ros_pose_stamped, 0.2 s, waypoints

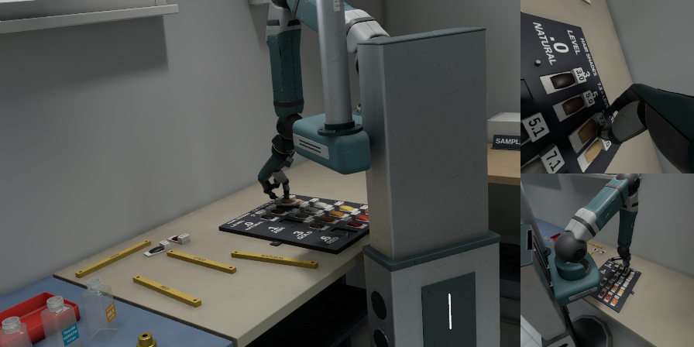R 465 119 42, 10 -35 -93, 68 71 -19, 7, tips 15 31 124, 16 62 126, 6 43 67. Base. Camera -1137 708 582, 92 -31 -26, -34 -93 -11
pose: {position: {x: 0.4650, y: 0.1188, z: 0.0416}, orientation: {x: 0.350, y: 0.919, z: -0.147, w: 0.108}}
gripper: {position: 0.0068}
thumb: {thumb_x: 0.0150, thumb_y: 0.0309, thumb_z: 0.1243}
index: {index_x: 0.0158, index_y: 0.0618, index_z: 0.1256}
middle: {middle_x: 0.0061, middle_y: 0.0434, middle_z: 0.0670}
base: {forward: 0.0000, left: 0.0000, turn_left: 0.000}

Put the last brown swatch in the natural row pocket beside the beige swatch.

pose: {position: {x: 0.4661, y: 0.1186, z: 0.0336}, orientation: {x: 0.343, y: 0.919, z: -0.142, w: 0.131}}
gripper: {position: 0.0000}
thumb: {thumb_x: 0.0158, thumb_y: 0.0351, thumb_z: 0.1233}
index: {index_x: 0.0163, index_y: 0.0578, index_z: 0.1245}
middle: {middle_x: 0.0060, middle_y: 0.0439, middle_z: 0.0668}
